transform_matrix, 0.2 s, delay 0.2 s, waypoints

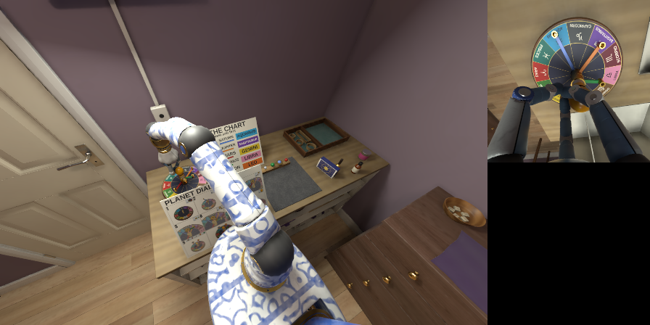R 642 160 140, 0 1 -100, -73 -69 -1, 11, tips 0 -18 144, 0 -7 142, -16 2 142. Base. Camera 9 113 809, 56 -33 -76, -50 -87 0
matrix: 0.688 -0.725 -0.003 0.642 -0.725 -0.688 0.011 0.160 -0.010 -0.006 -1.000 0.140; gripper: 0.011; thumb: 0.000 -0.018 0.144; index: 0.000 -0.007 0.142; middle: -0.016 0.002 0.142
base: 0.000 0.000 0.000

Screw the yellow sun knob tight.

matrix: 0.693 -0.720 -0.007 0.640 -0.720 -0.693 0.009 0.158 -0.012 -0.001 -1.000 0.139; gripper: 0.029; thumb: 0.000 -0.029 0.146; index: 0.016 0.008 0.147; middle: -0.028 0.013 0.146
